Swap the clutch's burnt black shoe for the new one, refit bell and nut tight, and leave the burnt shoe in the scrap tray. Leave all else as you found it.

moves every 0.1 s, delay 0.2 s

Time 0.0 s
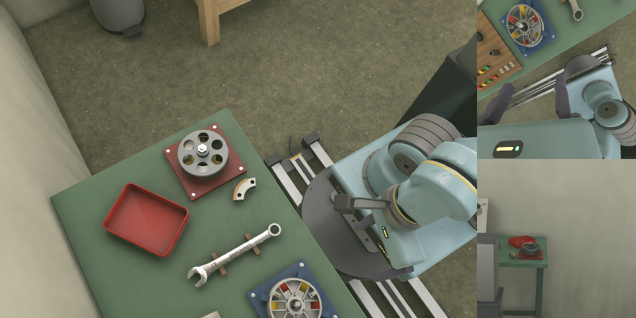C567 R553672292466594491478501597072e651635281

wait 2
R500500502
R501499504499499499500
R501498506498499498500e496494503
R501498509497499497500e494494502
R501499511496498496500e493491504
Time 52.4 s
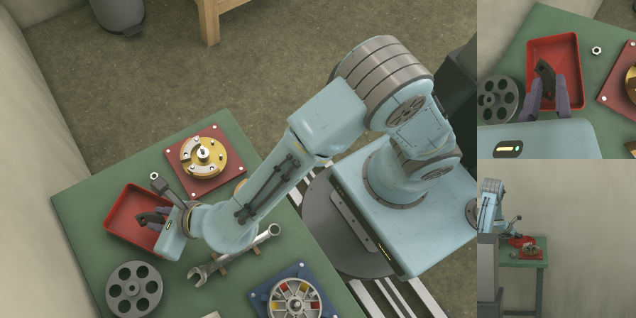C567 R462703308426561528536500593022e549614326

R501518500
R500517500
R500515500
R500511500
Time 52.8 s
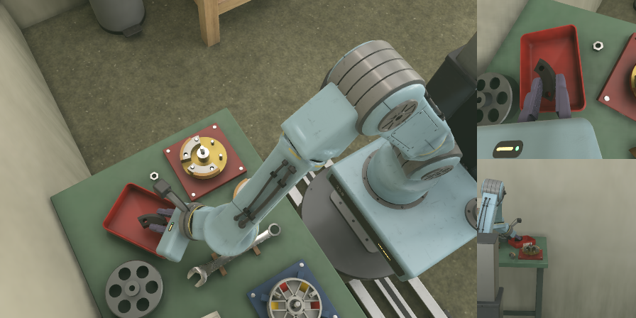C567 R463709308426561529536500593022e546617324

R500507500
R500505500
R500503500
hold
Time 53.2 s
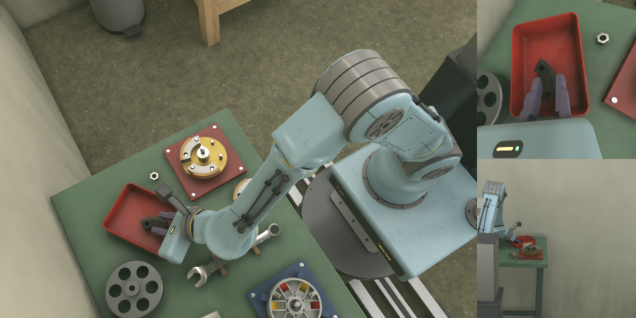C567 R463713308426561529536500593022e543619323

hold
R500501500500500500512
hold
R500500500
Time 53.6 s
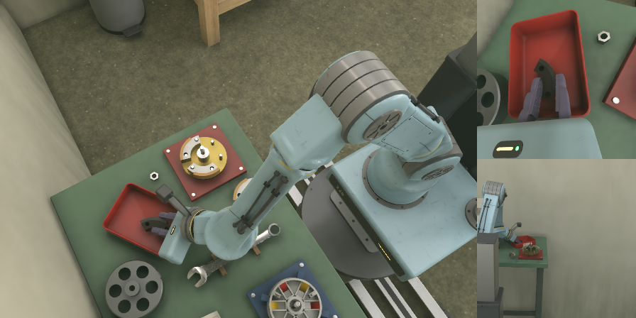C567 R463714308426561529536500593025e543619323

hold
R500498501
R501496502
R501490502
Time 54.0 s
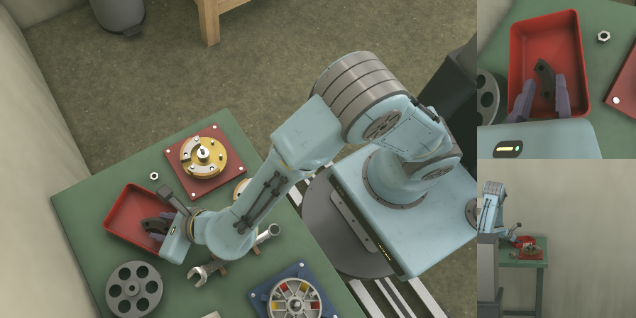C567 R463714308426561529536500593034e543619323

R500482501
R507478502494505498500
R518478506482514495500
R527482509474520493500
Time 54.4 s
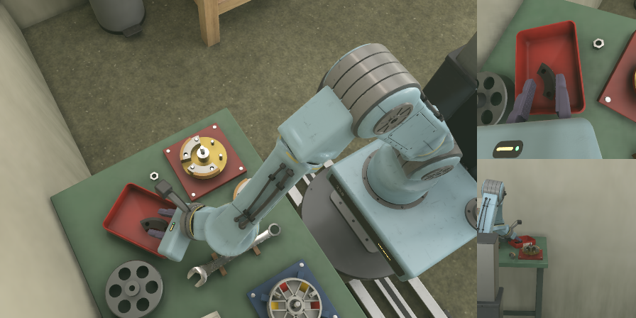C567 R464707309428563529539503592034e548615325

R530490510472524492500
R532496510473527490500
R532499510474529489500
R532501510476530489500e514493520
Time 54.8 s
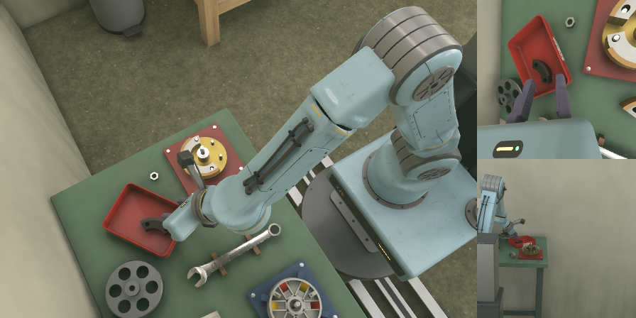C567 R477701313445581522569530566034e559608334

R532503510478531488500
R532504511480532487500
R533505510482533486500
R532507510485534485500
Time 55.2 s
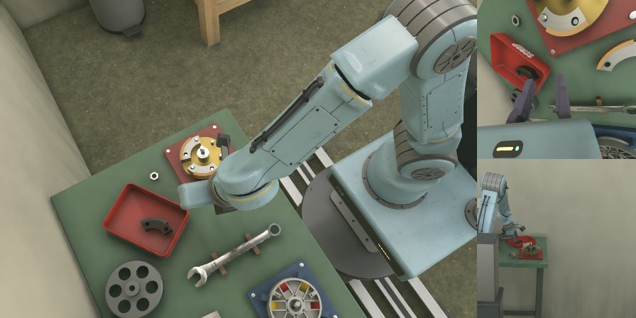C567 R491702317468594512594530516034e565605341

R532510510487535484500
R529514509490531485500
R522517507493523488500
R514515504496515491500
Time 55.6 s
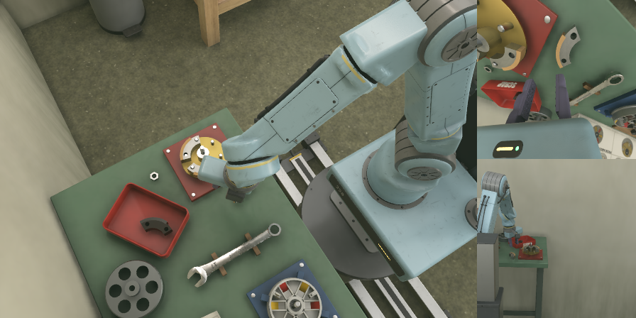C567 R504706321492600503593509464034e567604345

R506508502499506496500
hold
hold
hold
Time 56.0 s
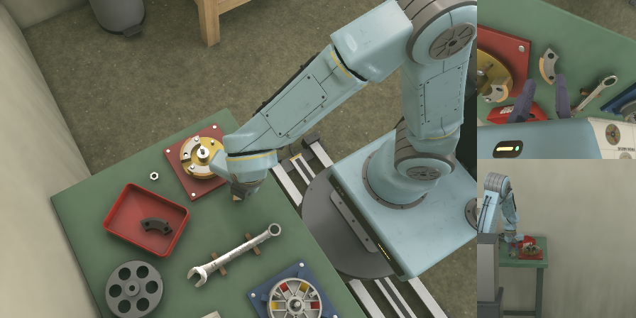C567 R508710322500600500587500451034e565605346

R500506501
R501511501500499500500
R501514500
R500513500
R498509501
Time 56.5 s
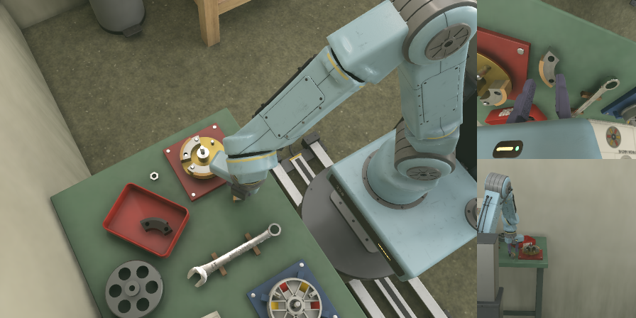C567 R508712323500600500588500452034e564606346

R498505501
hold
R499501500
hold
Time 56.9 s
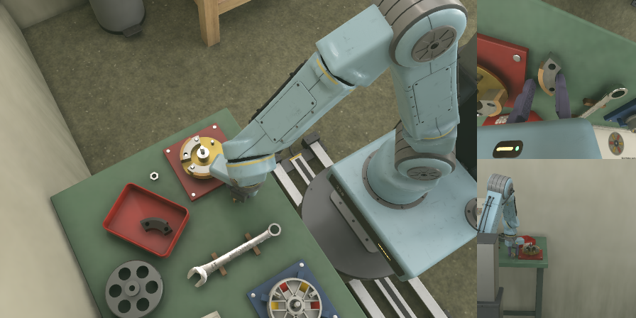C567 R508717323500600500588500452034e560607346

hold
R500500500500500500466
hold
hold
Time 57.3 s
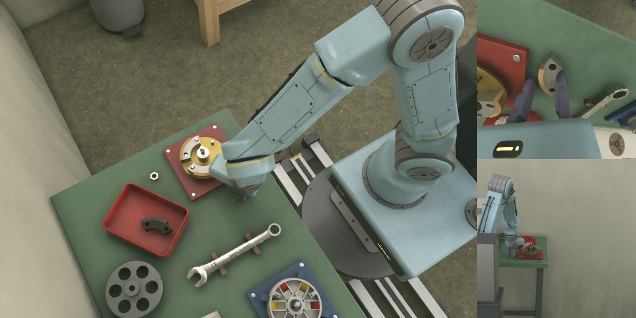C567 R507717323500600500588500452032e560607346

hold
hold
hold
R500499500
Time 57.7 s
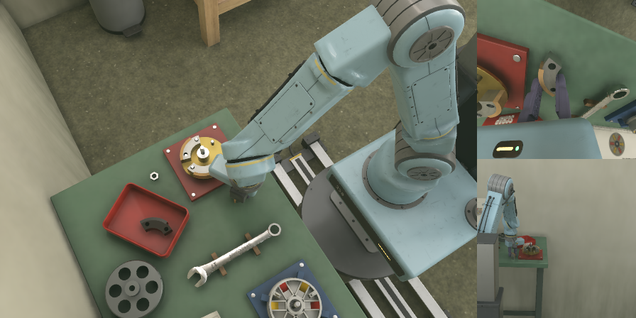C567 R507717323500600500588500452022e560607346

R500495500
R500487501500502500500
R497473505500512500500
R492461511500525500500
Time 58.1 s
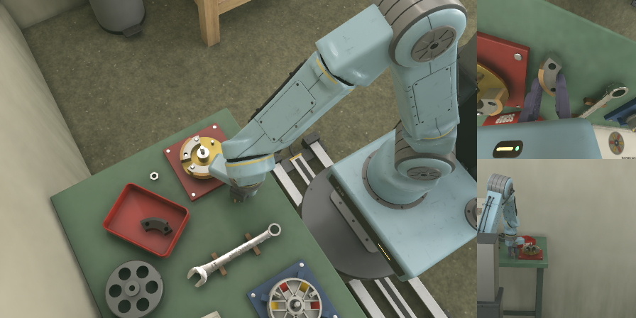C567 R507714323500600500587500451021e562607346

R487465517500537500500
R484475520500545500500
R483485521500547500500
R484490521500549500500
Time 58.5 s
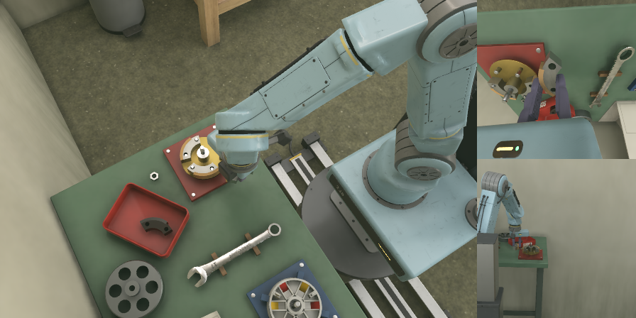C567 R502700330500600500552500414021e569604345

R483495521499549499500
R483498521500548500500
R484502522500549500500e487505504
R485506520500547500500
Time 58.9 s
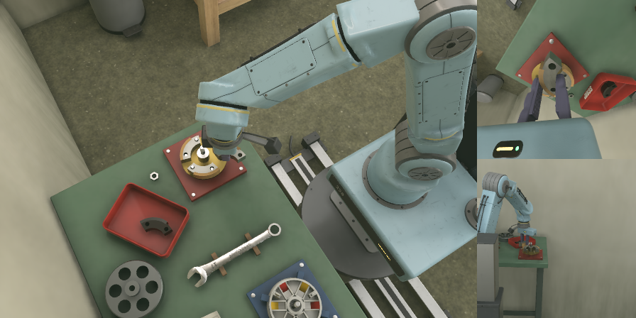C567 R495697339500600500479500402021e566605346

R486512517500539500500
R490516511500527500500
R495510506500514500500
hold
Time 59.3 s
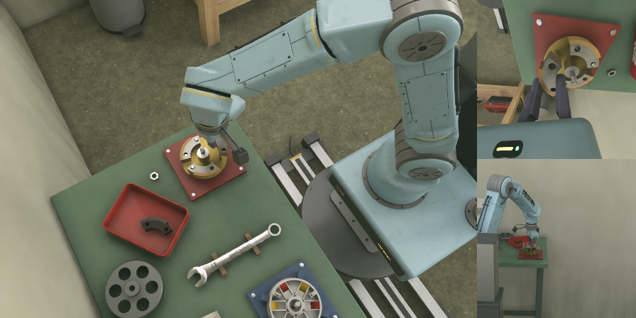C567 R490702346500600500429500429021e559608347

hold
hold
R501502501500503500500
R501504501500506500500
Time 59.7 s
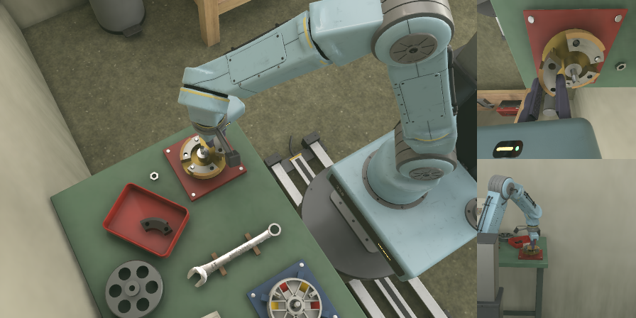C567 R489703347500600500427500432021e558608347

R501505500
R500506500
R500507500
R500509500
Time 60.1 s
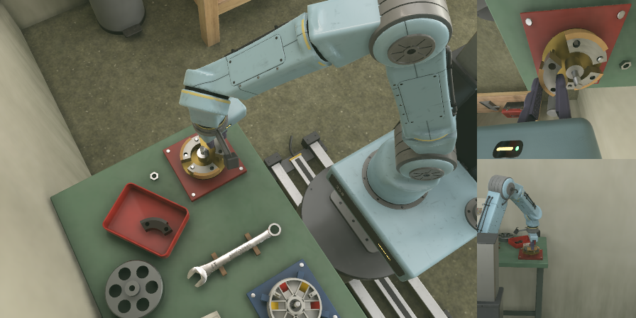C567 R489705347500600500423500436021e558608346

R500509500
R500508500
R500507500
R500505500
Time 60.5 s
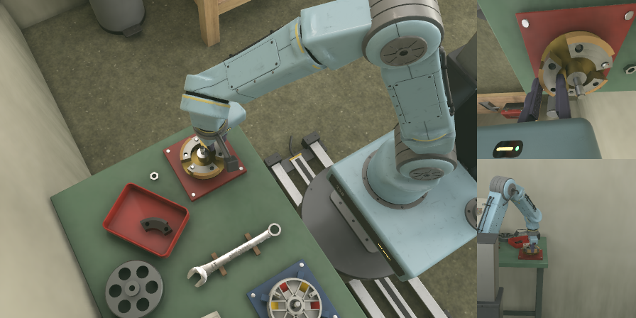C567 R489709347500600500423500436021e555609347

R500503500
hold
hold
R500502500500500500516
hold
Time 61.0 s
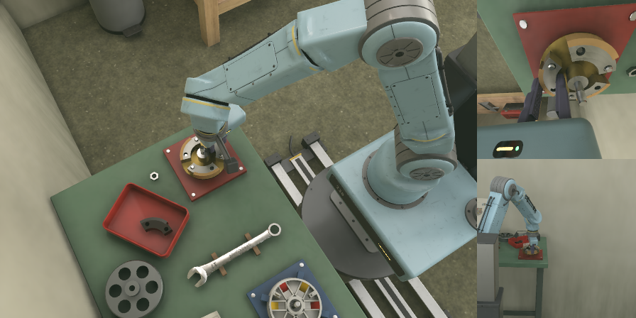C567 R489710347500600500423500436021e555610347

hold
hold
hold
hold
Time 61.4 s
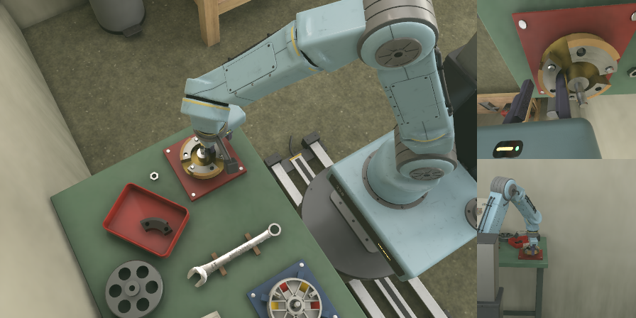C567 R489711347500600500423500436038e554610347

R500498500
R500496500
R500491499
R500484499
R498472498500496501500
R496457494499489503500
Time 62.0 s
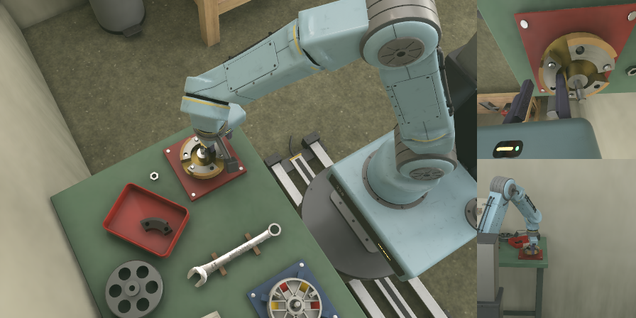C567 R489708347500600500423500436038e557609346

R493451487500478505500
R489454479501465508500
R485461473502455510500
R485469471504451512500
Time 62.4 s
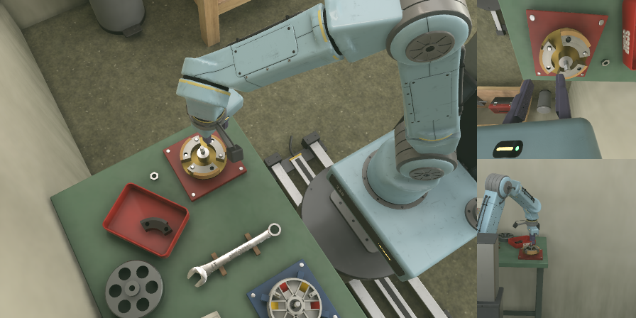C567 R487690343494600500441496419038e565605345

R485479471506452513500
R484483471508452513500
R484486471510452513500
R484490471512453514500e499500502
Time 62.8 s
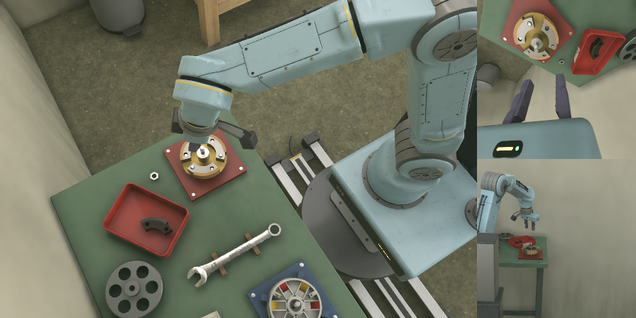C567 R480677330478597497511499401038e569604344

R485492471514454514500
R484494472516455515500
R484497471518455515500
R485499471519456515500
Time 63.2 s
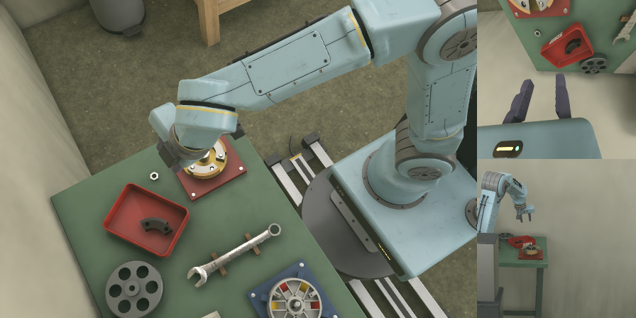C567 R473673318462592494571525434038e568604344

R484501471521457516500
R485503472523459516500
R485506471525460516500
R485508471527461517500
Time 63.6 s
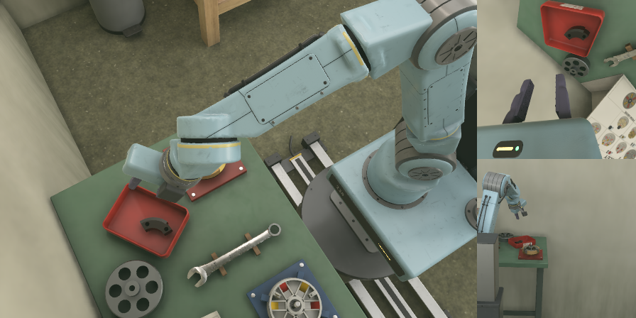C567 R466672305447584491584554502038e563606342

R484510471529462517500
R485513472529464517500
R485516473529466517500
R487519476527472515500
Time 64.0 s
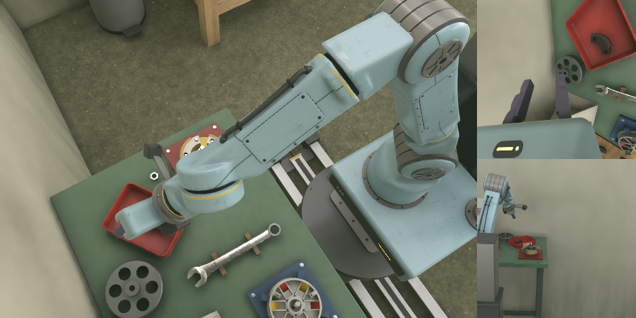C567 R459676293433574489549555568038e557609337

R488521478525476514500
R490524481522479512500
R493525486518485509500
R493527488516487509500
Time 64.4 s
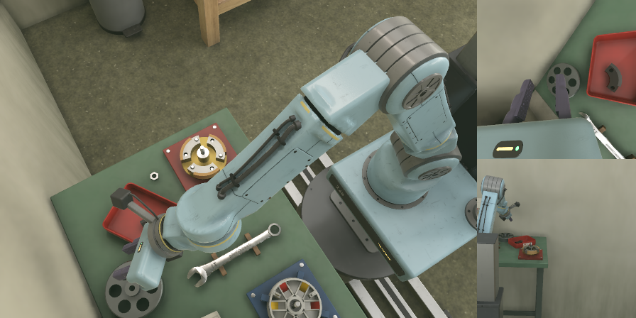C567 R453685282424563486504526597038e552613326

R494528489513489507500
R496531493509493505500
R498525496505496503500
R499512499
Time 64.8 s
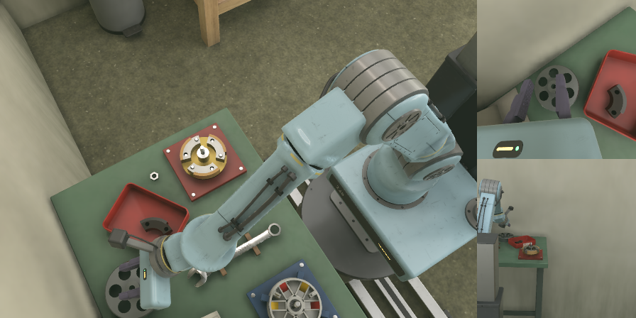C567 R450697277420558486484503599038e544619320

hold
hold
hold
R500506500
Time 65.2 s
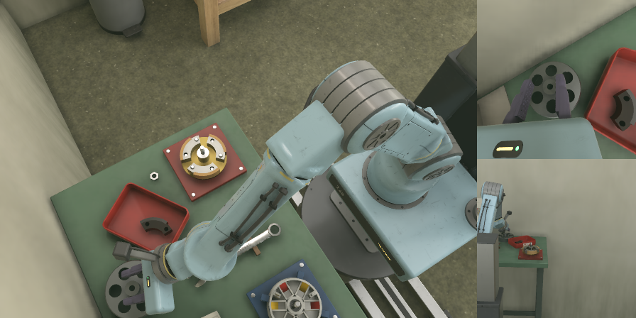C567 R450702277419557485482500598038e542620320

R500512500
R500515500
R500513500
R500510498
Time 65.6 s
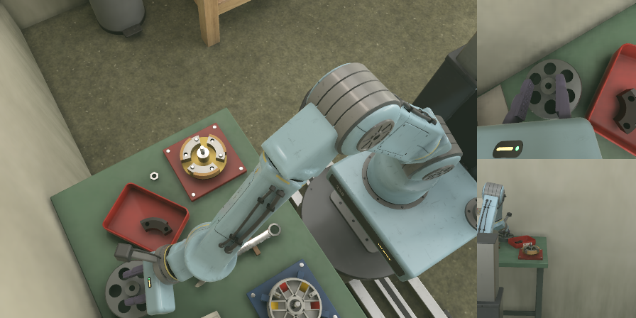C567 R450706277419557485482500598038e540622320

R500506497
hold
hold
hold
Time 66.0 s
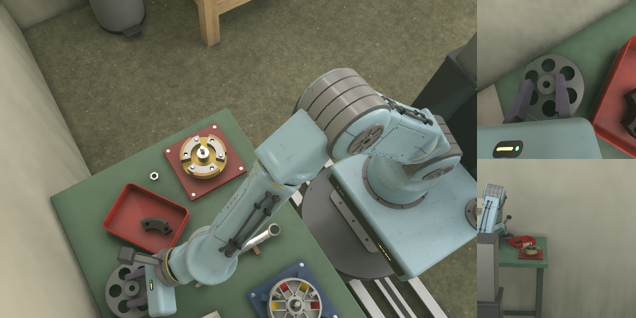C567 R450709276419557485482500598038e538624320

R500500500500500500462
hold
hold
hold
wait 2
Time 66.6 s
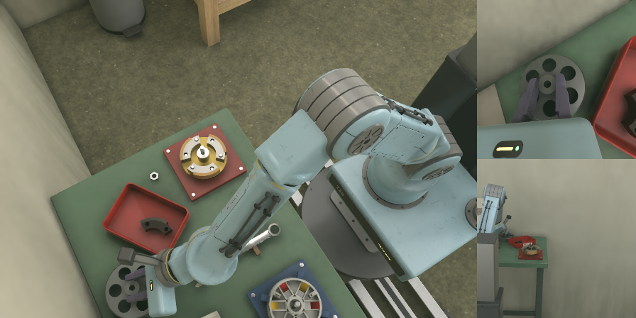C567 R450709276419557485482500598028e538624320

R500497500
R500493500
R502478504500501500500
R505460510500502500500
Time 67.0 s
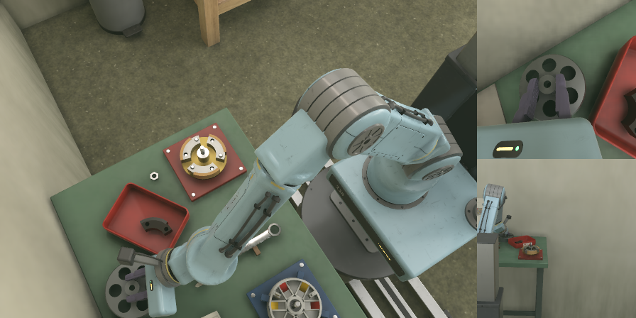C567 R450709276419557485482500598027e539623320

R511451521500504501500e534474512
R515455532500507501500
R518465540500509500500
R521473546499510500500
